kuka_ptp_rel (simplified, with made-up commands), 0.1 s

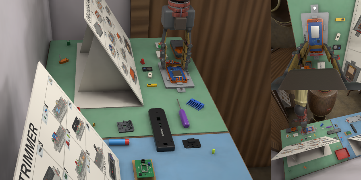R joints 53 25 30 98 0 26 -130, 349 -421 838, 0 0 -100, 98 -22 0, 54. Torso joints 243. Base. Camera 839 571 1418, -29 -80 -53, -94 33 2

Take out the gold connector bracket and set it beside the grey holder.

PTP_REL {A1 -0.02, A2 0.14, A3 -0.02, A4 -0.11, A5 -0.01, A6 0.13, A7 0.02}
GRIP(37.1)
